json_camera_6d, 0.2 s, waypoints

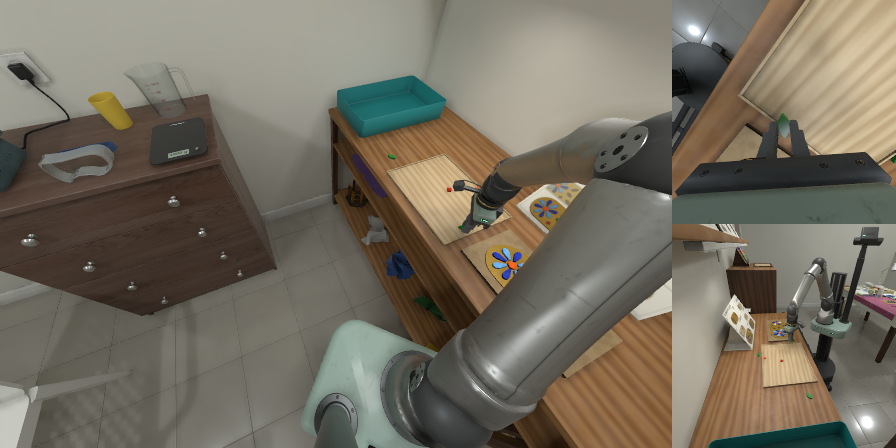R 415 8 710, 1 57 82, 38 -76 52, 16. Base. Camera 640, 0 -57 -82
{"arm": {"position": [0.415, 0.008, 0.710], "rotation": [-0.926, -0.307, 0.218, 0.377, -0.764, 0.524], "gripper": 0.016}, "base": [0.000, 0.000, 0.000]}

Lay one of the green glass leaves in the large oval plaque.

{"arm": {"position": [0.440, 0.031, 0.680], "rotation": [-0.837, -0.451, 0.308, 0.546, -0.688, 0.477], "gripper": 0.012}, "base": [0.000, 0.000, 0.000]}
